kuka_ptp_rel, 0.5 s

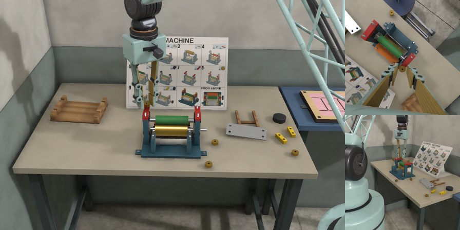R joints 46 37 98 0 45 -170, 577 -574 979, 0 0 -100, 84 55 0, 33. Torso joints 98. Base. Camera 468 509 1627, 1 -84 -55, -100 -2 1

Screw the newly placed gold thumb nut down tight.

PTP_REL {A1 0.02, A2 -0.05, A3 0.10, A4 0.01, A5 -0.17, A6 28.70}
GRIP(10.8)
